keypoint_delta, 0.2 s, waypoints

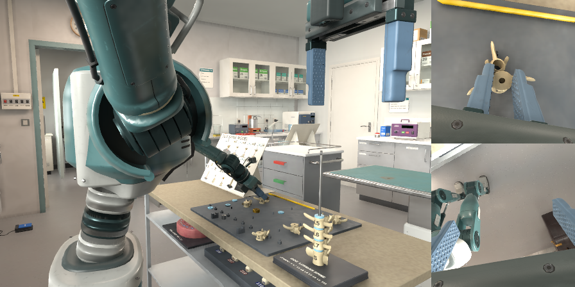R 155 -22 354, 0 100 0, 31 0 -95, 110. L 192 344 1224, 65 71 28, 40 0 -92, 22. Base. Camera 1233, 0 10 100, 100 1 0

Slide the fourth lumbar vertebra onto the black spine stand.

R500500500 L500500500498500504502500495 B500500500
